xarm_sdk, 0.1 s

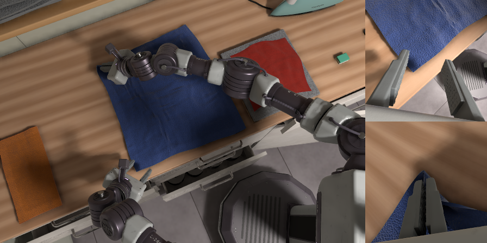R 823 -449 16, 77 -16 -62, -21 -98 0, 4. L 625 -114 54, -23 -59 -77, -93 36 0, 51. Camera 479 5 1097, 3 -26 -96, -99 -13 0
right.set_servo_cartesian([823.1, -449.1, 15.8, -179.7, -51.8, -12.4])
right.set_gripper_position(32)
left.set_servo_cartesian([625.2, -114.0, 54.4, 180.0, -39.4, -110.8])
left.set_gripper_position(414)

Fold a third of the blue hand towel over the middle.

right.set_servo_cartesian([823.8, -448.5, 15.6, -179.7, -51.9, -12.4])
right.set_gripper_position(0)
left.set_servo_cartesian([625.5, -114.2, 54.5, 180.0, -39.4, -110.8])
